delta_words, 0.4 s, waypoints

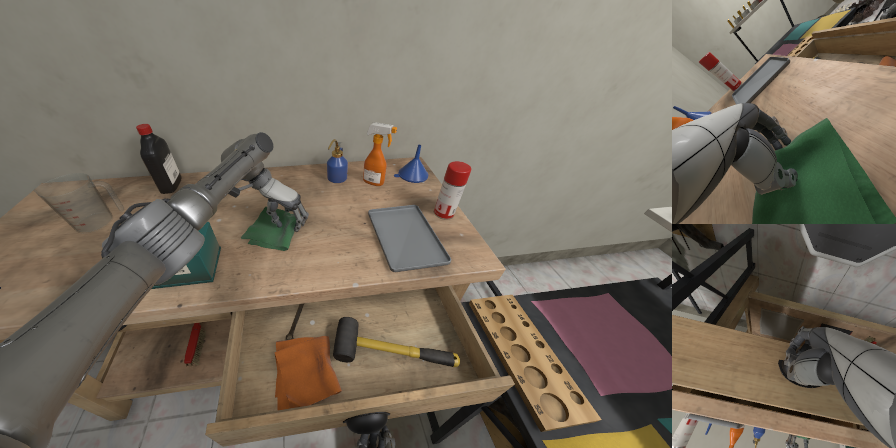R 110 662 132, 22 -20 95, -21 95 24, 0, tips 27 90 107, 25 100 116, 5 91 120, -14 85 114. L -147 554 605, -3 100 0, -99 -3 11, 38, tips 14 -25 134, 26 -79 135, 7 -79 135, -11 -43 71. Base. Head -8 42. Camera 735, 0 67 74, 100 0 0

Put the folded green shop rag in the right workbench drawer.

R up 1 near 6 tipnear 1 ccw 1t500501500i500495500m500499499r501489496 L up 1 near 1 tipaway 0 close 6t500497500i500503500m500504500r500500500 B500500500
